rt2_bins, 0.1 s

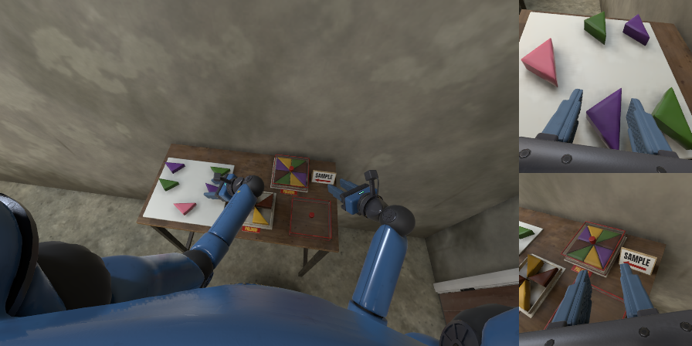R 491 -198 194, 69 44 -58, 54 -84 0, 38. L 502 255 49, 18 79 -58, 98 -22 0, 56. Base. Camera 99 9 855, 53 7 -85, 13 -99 0

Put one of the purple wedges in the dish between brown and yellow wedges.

0 128 128 128 128 128 128 153 128 128 127 128 128 128 113 128 128 128
